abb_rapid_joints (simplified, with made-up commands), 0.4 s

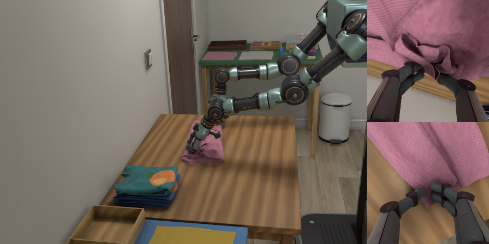R joints 36 -7 52 0 -82 36, 624 -151 22, 11 10 -99, 84 -54 3, 12, tips 0 -15 146, 12 13 146, -12 14 147. L joints 40 -6 39 3 -47 -82, 727 141 22, 52 -15 -84, -7 98 -21, 11, tips 0 15 145, 12 -14 147, -12 -14 146. Torso joints 783. Base. Camera 488 1775 861, 15 -91 -39, -99 -13 -7
T_ROB_R: MoveAbsJ [36.4,-6.6,51.8,0.2,-81.7,36.1], v10, fine, tool0;
T_ROB_R: g_MoveTo 11.8;
T_ROB_R: Set_thumb [0.0,-15.1,145.5];
T_ROB_R: Set_index [11.5,13.5,146.3];
T_ROB_R: Set_middle [-11.5,14.1,146.7];
T_ROB_L: MoveAbsJ [40.2,-6.2,39.0,3.0,-47.2,-81.6], v10, fine, tool0;
T_ROB_L: g_MoveTo 11.2;
T_ROB_L: Set_thumb [0.0,14.5,145.3];
T_ROB_L: Set_index [11.5,-13.7,146.8];
T_ROB_L: Set_middle [-11.5,-14.0,146.4];
Set_torso [782.6];
Set_base [0.0,0.0,0.0];

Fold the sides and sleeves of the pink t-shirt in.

T_ROB_R: MoveAbsJ [36.7,-6.4,50.9,0.3,-80.4,33.1], v10, fine, tool0;
T_ROB_R: g_MoveTo 13.2;
T_ROB_R: Set_thumb [0.0,-15.5,145.6];
T_ROB_R: Set_index [11.5,13.8,146.4];
T_ROB_R: Set_middle [-11.5,14.9,146.7];
T_ROB_L: MoveAbsJ [39.9,-5.9,40.4,3.7,-51.3,-79.6], v30, fine, tool0;
T_ROB_L: g_MoveTo 12.3;
T_ROB_L: Set_thumb [0.0,14.7,145.5];
T_ROB_L: Set_index [11.5,-13.9,146.9];
T_ROB_L: Set_middle [-11.5,-14.1,146.7];
Set_base [-0.1,0.0,0.0];
